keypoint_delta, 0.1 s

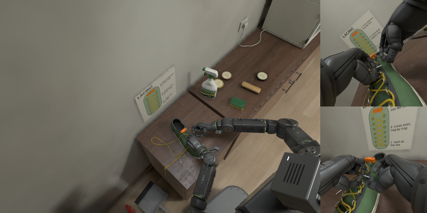R 84 1199 486, -64 60 -47, -68 -16 72, 5, tips 14 27 91, 15 52 92, 6 37 62, -8 34 55, -18 33 50. L 58 1206 466, -32 80 51, 50 60 -63, 0, tips 14 -32 90, 16 -44 92, 5 -37 57, -8 -34 51, -18 -34 46. Base. Camera 1295, -9 86 50, 99 10 0

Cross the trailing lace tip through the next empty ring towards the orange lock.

R501501498497499503498498503t500500500i500500500m500500500r500500500l500500500 L500504498504495509505494508t500497499i500503498m500500500r500500500l500500500 B500500500
